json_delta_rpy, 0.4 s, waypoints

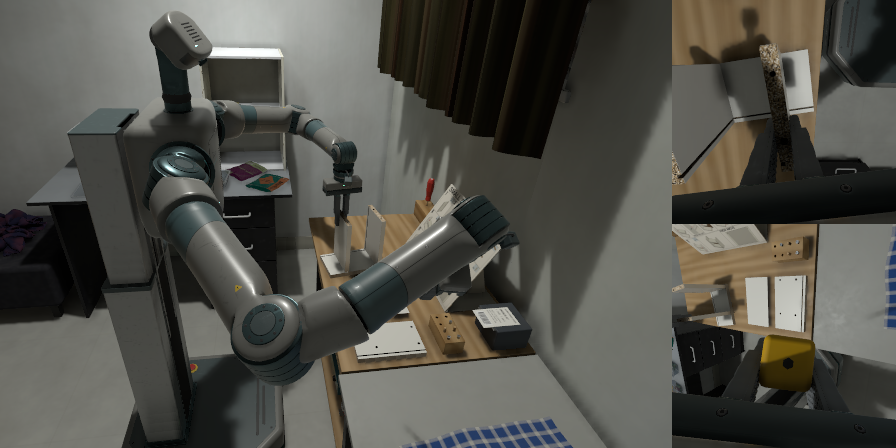R 568 -411 391, 0 54 -84, -14 -83 -54, 42. L 507 234 176, 0 1 -100, -99 -17 0, 16. Base. Camera 263 -1051 909, 15 86 -50, 99 -15 4

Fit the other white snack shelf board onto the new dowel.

{"right": {"position": {"x": 0.6, "y": 0.2, "z": 1.0}, "grip": 0.25}, "left": {"position": {"x": -1.3, "y": -0.1, "z": -18.6}, "rotation": {"roll": -0.6, "pitch": 0.0, "yaw": -0.1}, "grip": 0.00}}
